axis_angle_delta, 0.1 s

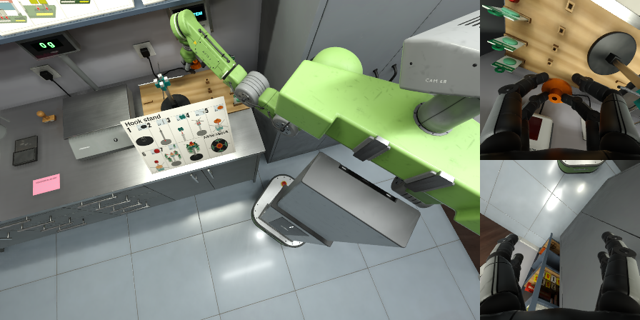R 579 -210 142, 0 0 -100, 0 100 0, 126, tips 18 -74 147, 18 74 147, -18 74 147, -18 -74 147. L 130 754 230, 13 18 -98, -95 31 -7, 35, tips 18 26 147, 18 -25 147, -18 -25 148, -18 9 143. Base. Camera -322 165 1032, 24 20 -95, 58 -81 -2

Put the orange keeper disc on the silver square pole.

right position: 0.0 0.0 0.0
left position: -3.5 0.4 4.0; rotation: -0.03 -0.18 0.98 14.7; gripper: 3.5; index: 0.0 0.0 0.0; middle: 0.0 0.9 -0.2; ring: 0.0 -0.8 -0.3
base: 0.0 0.0 0.0
